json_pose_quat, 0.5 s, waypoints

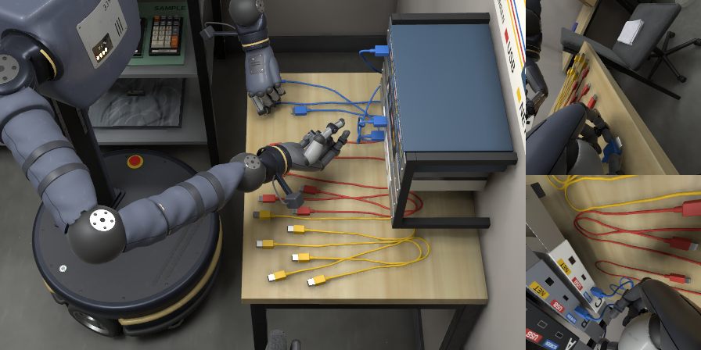R 595 59 142, 40 86 31, 20 24 -95, 17, tips 15 24 125, 15 69 125, 6 43 75, -10 40 66, -22 39 60. L 391 162 0, 32 13 -94, -37 93 0, 6, tips 17 -32 105, 18 -63 107, 6 -44 64, -10 -41 58, -21 -41 52. Camera 886 -827 1394, -26 49 -84, 90 43 -3
{"right": {"position": [0.595, 0.059, 0.142], "rotation": [0.782, -0.579, 0.105, -0.205], "gripper": 0.017, "thumb": [0.015, 0.024, 0.125], "index": [0.015, 0.069, 0.125], "middle": [0.006, 0.043, 0.075], "ring": [-0.010, 0.040, 0.066], "little": [-0.022, 0.039, 0.060]}, "left": {"position": [0.391, 0.162, 0.000], "rotation": [0.171, -0.186, 0.967, 0.033], "gripper": 0.006, "thumb": [0.017, -0.032, 0.105], "index": [0.018, -0.063, 0.107], "middle": [0.006, -0.044, 0.064], "ring": [-0.010, -0.041, 0.058], "little": [-0.021, -0.041, 0.052]}}

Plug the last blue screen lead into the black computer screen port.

{"right": {"position": [0.574, 0.043, 0.142], "rotation": [0.818, -0.542, -0.042, -0.189], "gripper": 0.006, "thumb": [0.015, 0.034, 0.123], "index": [0.016, 0.059, 0.124], "middle": [0.006, 0.043, 0.073], "ring": [-0.010, 0.040, 0.065], "little": [-0.021, 0.040, 0.058]}, "left": {"position": [0.400, 0.153, 0.035], "rotation": [0.205, -0.083, 0.972, 0.084], "gripper": 0.000, "thumb": [0.018, -0.043, 0.101], "index": [0.020, -0.052, 0.102], "middle": [0.006, -0.045, 0.063], "ring": [-0.011, -0.043, 0.056], "little": [-0.022, -0.042, 0.050]}}
